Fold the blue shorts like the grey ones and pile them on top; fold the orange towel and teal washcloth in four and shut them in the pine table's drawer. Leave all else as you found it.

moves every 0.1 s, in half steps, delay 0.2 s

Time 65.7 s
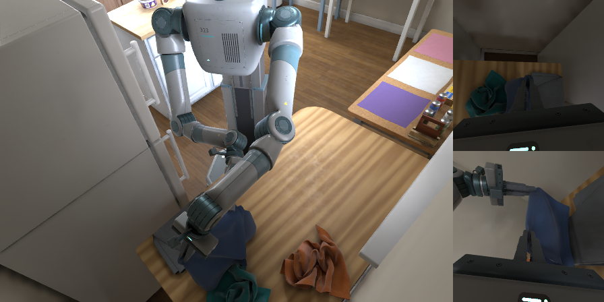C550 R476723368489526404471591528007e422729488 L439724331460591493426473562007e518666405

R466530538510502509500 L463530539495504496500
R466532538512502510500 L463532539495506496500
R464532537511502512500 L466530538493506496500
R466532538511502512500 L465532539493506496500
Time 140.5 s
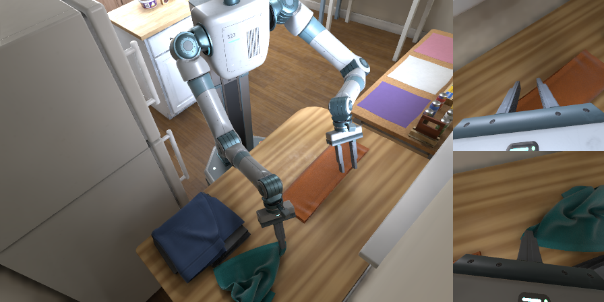C550 R525773355513589456404500471000e476735457 L596754424515585450404500473045e623712533

R586504526496492499500
R575504523
R557504519499494498500
R538504514
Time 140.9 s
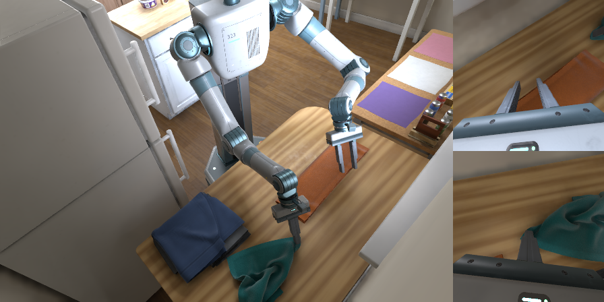C550 R539773359515588455406499467000e483732459 L596754424515585450404500473045e623712533

hold
hold
hold
hold
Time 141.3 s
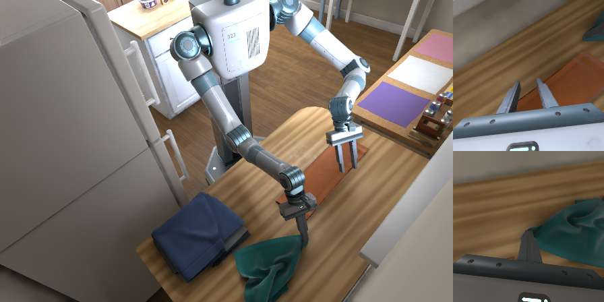C550 R544773360516588455406500466000e485732460 L596754424514585450404500473045e623712533

R510504507500498500500
R522504511
R541504517500494500500
R554504521499492498500
R564504524499490498500
